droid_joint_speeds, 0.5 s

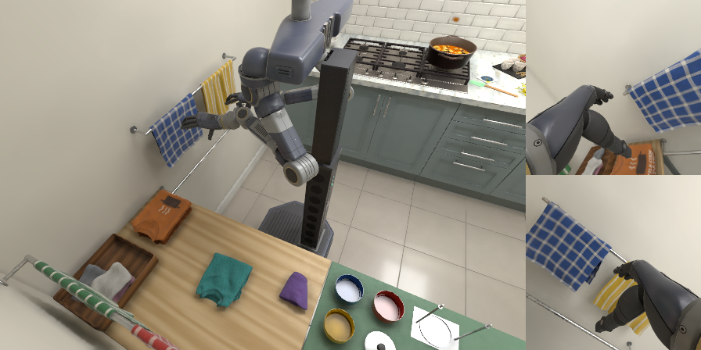R joints -10 -34 -20 115 -84 -22 78, 383 -64 1106, 64 9 -77, 76 9 64, 96, tips 15 -12 123, 21 106 124, 4 106 125, -13 107 122, -28 104 102. L joints -29 -41 8 137 121 46 -111, 377 244 1203, 61 18 -77, -72 -26 -64, 96, tips 15 13 123, 21 -105 124, 4 -106 125, -13 -107 122, -28 -105 102. Torso joints 829. Base. Camera -296 891 1899, 33 -57 -75, -89 -44 -6

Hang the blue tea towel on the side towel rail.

[-0.03, -0.04, 0.01, 0.16, 0.46, -0.12, -0.47, 0.00, 0.000, 0.000, 0.000, 0.000, 0.000, 0.000, 0.000, 0.000, 0.000, 0.000, 0.000, 0.000, 0.000, 0.000, 0.000, 0.05, 0.26, -0.33, 0.09, -0.10, 0.60, -0.24, 0.00, 0.000, 0.000, 0.000, 0.000, 0.000, 0.000, 0.000, 0.000, 0.000, 0.000, 0.000, 0.000, 0.000, 0.000, 0.000, 0.000, 0.000, 0.000, 0.000]
